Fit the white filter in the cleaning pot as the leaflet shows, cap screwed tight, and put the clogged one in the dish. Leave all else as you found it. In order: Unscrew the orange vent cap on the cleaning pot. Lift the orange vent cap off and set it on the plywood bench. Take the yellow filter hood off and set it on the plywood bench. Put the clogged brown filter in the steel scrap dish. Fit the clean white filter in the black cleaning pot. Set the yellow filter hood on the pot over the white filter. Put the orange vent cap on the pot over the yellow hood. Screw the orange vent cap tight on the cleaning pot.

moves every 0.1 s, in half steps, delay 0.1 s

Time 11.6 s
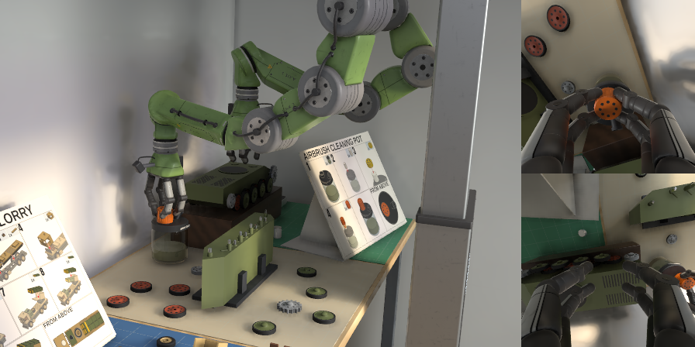C513 R492596708500600500451500413042t518471647i518529647m482529647r482471647e564555692 L445624668500600500425500566014t520514644i518484645m482484645r482516645e507562623

L502504499500390500500t499488494i500522490m500522490r500477490
L502504499500388500500t499489495i500520491m500521491r500479491
L502504499500388500500t499490496i500520492m500520492
L502504499500388500500i500519492
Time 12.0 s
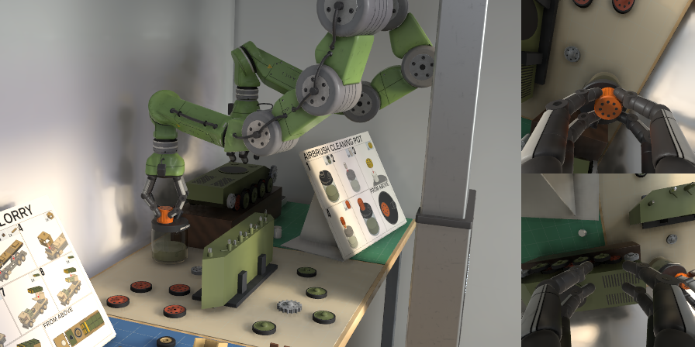C513 R492596708500600500451500413042t518471647i518529647m482529647r482471647e564555692 L445623668500600500400500490015t520515644i518484645m482484645r482517645e508564623

L502504499500388500500r500480492
L502504499500390500500
L502504499500390500500i500518493m500519493
L501506497500388500500t498490496
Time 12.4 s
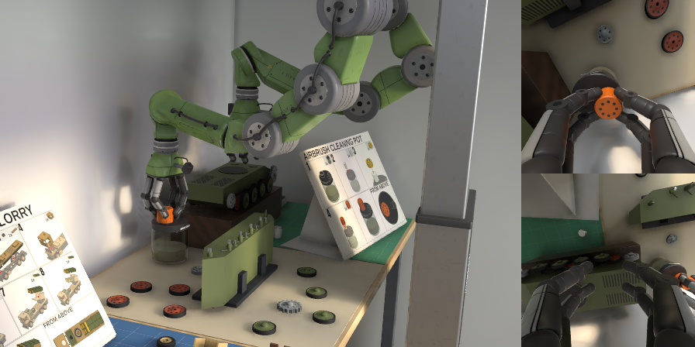C513 R492596708500600500451500413042t518471647i518529647m482529647r482471647e564555692 L445623668500600500439500421015t520515645i518484645m482484645r482517645e508565623

L501506497500388500500i500517493m500518493r500481492
L501506497499388498500t498491496
L501506497499388498500
L501506497500388500500
